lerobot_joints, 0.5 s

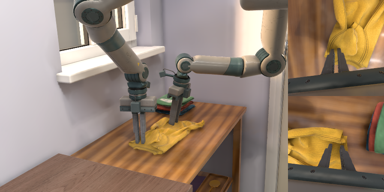R joints 1 15 -27 104 8 -86 29, 459 -179 797, 21 0 -98, 0 -100 0, 26. L joints 71 11 -131 86 -113 47 -163, 490 56 798, 0 0 -100, -97 -26 0, 10. Torso joints 943. Base. Camera -98 1024 1285, 48 -83 -27, -87 -49 -5
{"right_j1.pos": 0.5, "right_j2.pos": 15.2, "right_j3.pos": -26.9, "right_j4.pos": 103.8, "right_j5.pos": 7.8, "right_j6.pos": -86.1, "right_j7.pos": 29.2, "right_grip.pos": 21, "left_j1.pos": 70.7, "left_j2.pos": 10.6, "left_j3.pos": -130.9, "left_j4.pos": 86.2, "left_j5.pos": -112.8, "left_j6.pos": 47.0, "left_j7.pos": -162.8, "left_grip.pos": 8, "t1.pos": 942.8, "forward.pos": 0.0, "left.pos": 0.0, "turn_left.pos": 0.0}

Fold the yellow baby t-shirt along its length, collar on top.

{"right_j1.pos": 0.0, "right_j2.pos": 16.0, "right_j3.pos": -26.4, "right_j4.pos": 104.0, "right_j5.pos": 8.4, "right_j6.pos": -85.7, "right_j7.pos": 28.9, "right_grip.pos": 21, "left_j1.pos": 70.8, "left_j2.pos": 11.6, "left_j3.pos": -131.3, "left_j4.pos": 87.1, "left_j5.pos": -113.4, "left_j6.pos": 46.8, "left_j7.pos": -162.6, "left_grip.pos": 8, "t1.pos": 942.6, "forward.pos": 0.1, "left.pos": -0.1, "turn_left.pos": 0.0}
